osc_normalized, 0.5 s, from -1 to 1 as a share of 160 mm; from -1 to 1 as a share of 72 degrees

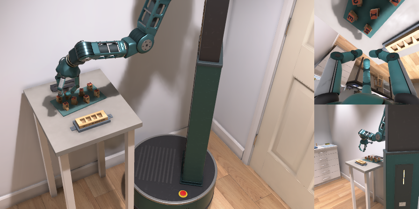R 484 270 929, 22 21 -95, -79 62 -5, 18, tips 0 -21 151, 14 8 150, -14 8 150. Base. Camera -36 1552 2005, 7 -76 -64, -99 -13 4

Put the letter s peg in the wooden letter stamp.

[0.119, -0.579, -0.255, -0.189, 0.099, 0.399, 0.61, 0.000, -0.079, 0.043, 0.110, 0.068, 0.061, -0.111, 0.069, 0.061, 0.000, 0.000, 0.000]
